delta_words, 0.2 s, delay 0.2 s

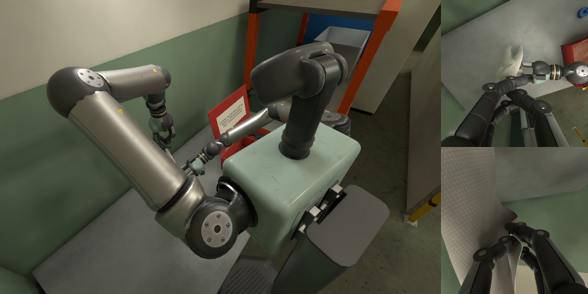R -210 787 601, -72 34 -60, 64 0 -77, 0, tips 0 -3 144, 23 -7 143, 0 13 148, -23 -3 143. L -229 574 633, 0 100 0, 87 0 49, 0, tips 0 -6 140, 23 12 140, 0 -17 152, -23 6 140. Base. Camera 1016, -1 69 73, 100 1 0

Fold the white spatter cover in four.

R open 1t500514492i500500500m500485495r500499500 L right 0 tipaway 0t500486489i500500500m500531486r500500500 B500500500
